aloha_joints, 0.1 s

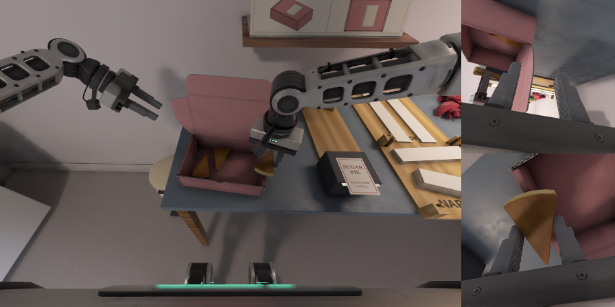R joints 98 32 -113 112 89 -70 101, 386 -105 99, 0 0 -100, 39 92 0, 37. L joints 74 52 -77 71 124 -74 -78, 524 224 159, 1 -70 -71, 100 2 0, 42. Torso joints 404. Base. Head 0 53. Camera 114 0 488, 60 0 -80, 0 -100 0
[1.291, 0.905, -1.350, 1.248, 2.166, -1.290, -1.356, 0.38, 1.712, 0.559, -1.976, 1.947, 1.561, -1.224, 1.765, 0.34, 0.404, 0.000, 0.000, 0.000, -0.001, 0.926]

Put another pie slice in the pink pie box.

[1.287, 0.904, -1.350, 1.246, 2.167, -1.287, -1.361, 0.38, 1.680, 0.377, -1.936, 1.815, 1.591, -1.236, 1.686, 0.33, 0.406, 0.000, 0.000, 0.000, -0.001, 0.926]
